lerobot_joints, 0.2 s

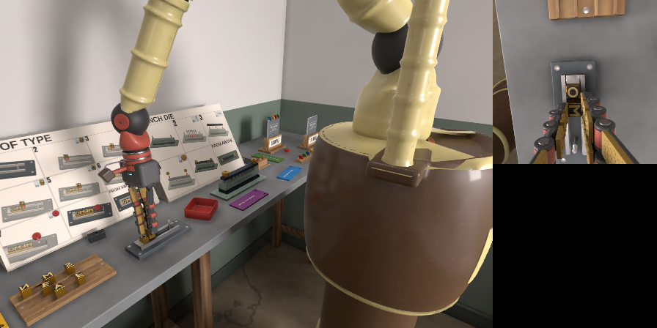R joints -37 45 24 86 7 28 119, 485 357 906, -9 0 -100, 100 2 -9, 16. Torso joints 417. Base. Camera -107 710 1332, 57 -73 -36, -78 -62 2
{"j1.pos": -36.6, "j2.pos": 45.0, "j3.pos": 24.4, "j4.pos": 86.3, "j5.pos": 6.7, "j6.pos": 28.1, "j7.pos": 119.4, "grip.pos": 12, "t1.pos": 417.1, "forward.pos": 0.0, "left.pos": 0.0, "turn_left.pos": 0.0}

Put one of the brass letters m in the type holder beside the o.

{"j1.pos": -36.9, "j2.pos": 45.0, "j3.pos": 24.9, "j4.pos": 86.6, "j5.pos": 5.8, "j6.pos": 26.5, "j7.pos": 120.6, "grip.pos": 5, "t1.pos": 417.1, "forward.pos": 0.2, "left.pos": -0.1, "turn_left.pos": 0.0}
